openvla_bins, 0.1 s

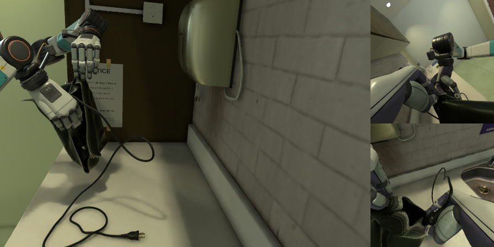R -317 -15 788, -5 52 85, 82 51 -27, 23, tips 12 25 123, 25 62 123, 2 64 124, -12 54 120, -27 55 107. L -304 -139 801, -3 100 -3, -16 2 99, 0, tips 14 -43 122, 22 -51 120, 4 -50 124, -13 -48 120, -28 -50 106. Camera 497, 8 -96 -28

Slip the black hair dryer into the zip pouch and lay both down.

128 128 128 128 128 128 22 128 128 128 128 128 128 128 128 128 128 128 128 128 128 128 128 128 128 128 128 128 0 128 128 128 128 128 128 128 128 128 128 128 128 128 128 128
